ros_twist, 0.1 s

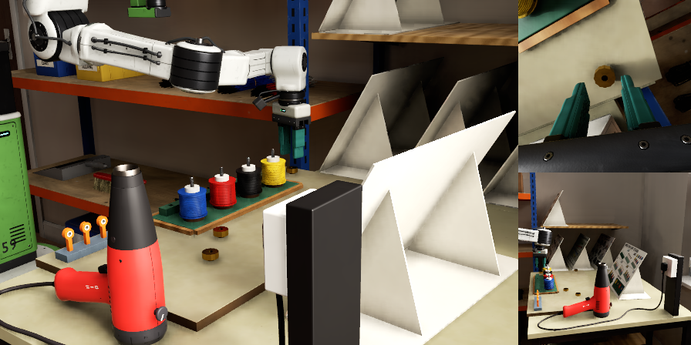R 684 394 74, 0 0 -100, -96 27 0, 39. Base. Camera 1597 -908 484, -59 76 -28, 79 61 -3

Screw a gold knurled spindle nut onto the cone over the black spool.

twist: {linear: {x: 0.003, y: 0.007, z: -0.119}, angular: {x: 0.00, y: 0.00, z: 0.00}}
gripper: {position: 0.044}
cmd_vel: {linear: {x: 0.000, y: 0.000}, angular: {z: 0.00}}
